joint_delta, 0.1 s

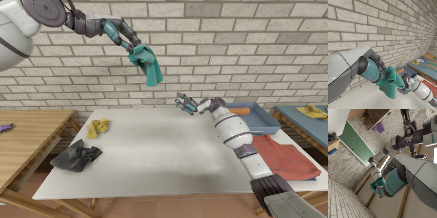R joints 53 25 -20 80 -34 91 3, 700 -85 1162, 28 86 43, -95 30 3, 24, tips 22 27 153, 22 89 155, 9 55 93. L joints 113 61 -72 110 104 -44 41, 681 111 1405, -2 -70 -72, -91 30 -27, 3, tips 21 -51 151, 31 -73 155, 6 -75 155. Torso joints 516. Base. Head 0 38. Camera 176 0 1501, 79 0 -62, 0 -100 0

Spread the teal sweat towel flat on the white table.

R492467509485518521457499t500500500i500499500m500500500 L487517509512513526518497t504475489i498521491m500512495 B500500500
